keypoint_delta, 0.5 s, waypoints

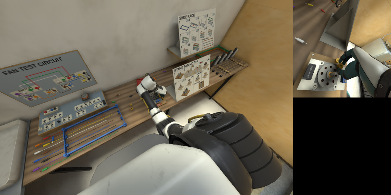R 109 659 483, 0 100 0, 97 0 23, 18, tips 15 30 124, 24 63 125, 6 63 125, -10 42 56, -22 42 51. Base. Head -29 55. Camera 1553, 0 82 57, 100 0 0

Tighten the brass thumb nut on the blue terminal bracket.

R502500498526501467471501533t500498500i500502500m500502500r500499503l500498505 B500500500
